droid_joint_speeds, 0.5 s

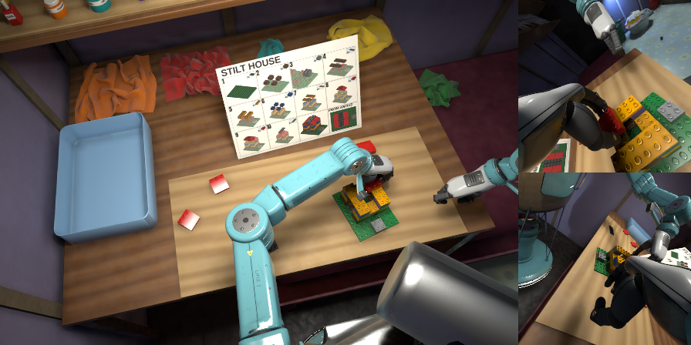R joints 80 81 -75 114 115 -63 -56, 416 -303 879, 0 0 -100, 17 99 0, 14, tips 17 27 107, 17 68 108, 6 43 74. L joints 92 4 -84 75 85 -57 -9, 519 -122 881, -1 2 -100, -22 98 2, 41, tips 15 -17 124, 24 -73 125, 6 -73 125. Torso joints 219. Base. Camera 114 217 1851, 46 -4 -89, -20 -98 -7

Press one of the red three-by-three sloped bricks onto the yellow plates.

[0.28, -0.55, -0.14, -0.47, -0.11, -0.05, 0.22, 0.85, 0.000, 0.000, 0.000, 0.000, 0.000, 0.000, 0.000, 0.000, 0.000, 0.05, 0.02, 0.03, 0.05, 0.01, -0.04, 0.04, 0.54, -0.007, 0.083, 0.027, 0.004, -0.039, 0.009, 0.002, -0.039, 0.012, -0.002, 0.000, 0.000, 0.000]
